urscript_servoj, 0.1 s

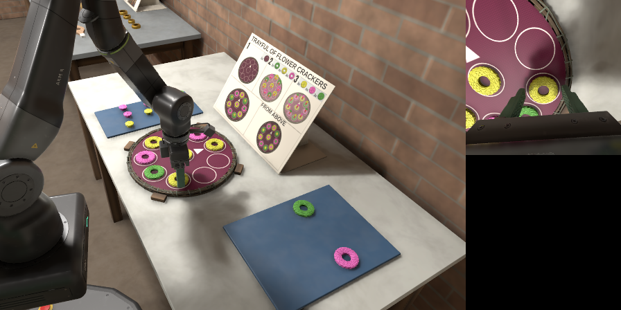R joints -34 42 108 0 30 35, 417 163 38, 0 0 -100, -2 -100 0, 67. Torso joints 465. Base. Camera 331 -606 739, 23 74 -63, 96 -26 4
servoj([-0.5952, 0.7336, 1.8909, -0.0043, 0.5158, 0.6141])
rq_move(99)
set_torso([0.465])
set_base([0.000, 0.000, 0.0000])

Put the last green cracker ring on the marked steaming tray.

servoj([-0.5420, 0.6749, 1.8410, -0.0038, 0.6256, 0.5604])
rq_move(74)
